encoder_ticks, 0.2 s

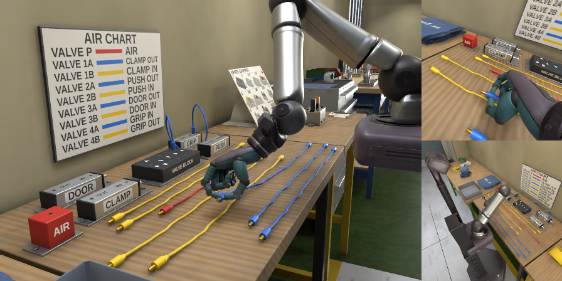R joints -6 56 49 123 39 -50 -19, 387 366 40, 0 44 -90, 99 11 5, 1, tips 17 35 106, 19 58 108, 7 44 64, -9 41 57, -21 40 52. Torso joints 718. Base. Camera 47 1049 366, 46 -86 -24, -89 -47 -2
1974,2685,2609,3443,2492,1484,1831,1,17,35,106,19,58,108,7,44,64,-9,41,57,-21,40,52,718,0,0,2048

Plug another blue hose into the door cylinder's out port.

1921,2632,2564,3359,2587,1548,1668,0,20,51,97,22,41,98,7,45,63,-10,41,56,-21,41,51,719,0,0,2048
